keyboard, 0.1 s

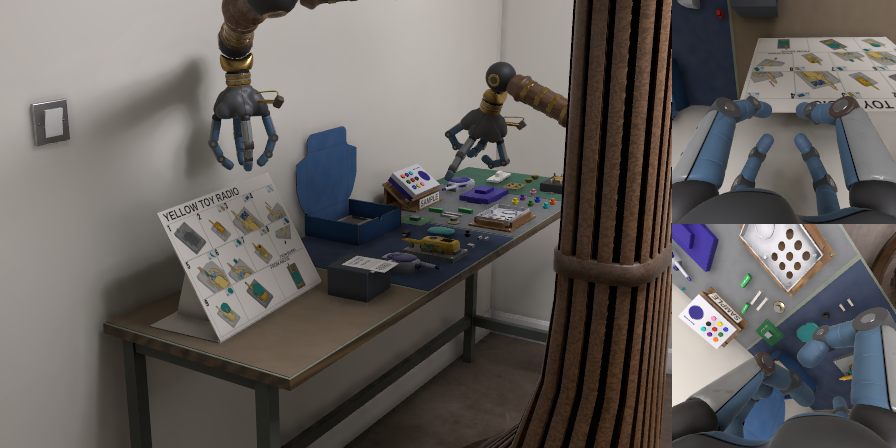R 383 583 2566, -21 93 32, -57 15 -81, 84, tips 0 35 122, 35 0 132, -1 139 161, -34 0 132. L -221 472 2137, 5 100 -2, 26 -3 -96, 55, tips 0 37 179, 37 0 179, 0 -37 179, -37 0 179. Base. Camera 783, 0 28 96, 100 1 0

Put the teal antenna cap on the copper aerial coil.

L> a6 f2 s4 k1 l1
